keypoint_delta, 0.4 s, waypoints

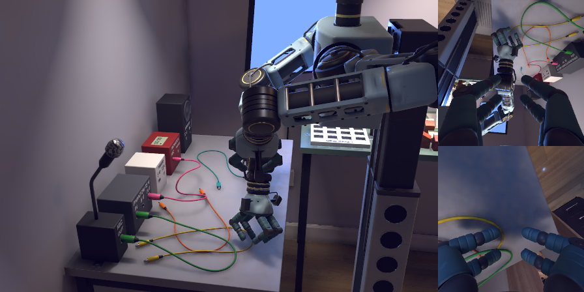R 76 702 945, -10 92 -39, 69 -22 -69, 28, tips 19 -22 109, 19 22 109, -19 22 109, -19 -22 109. L 69 423 872, 1 74 67, -100 0 1, 31, tips 19 24 131, 19 -23 131, -19 -23 131, -19 24 131. Base. Camera 717, -1 41 91, 100 2 0

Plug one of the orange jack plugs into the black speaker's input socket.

R501510502496500504502498497t500499500i500500500m500500500r500500500 L500500500505500500496500500t500500500i500499500m500499500r500501500 B500500500
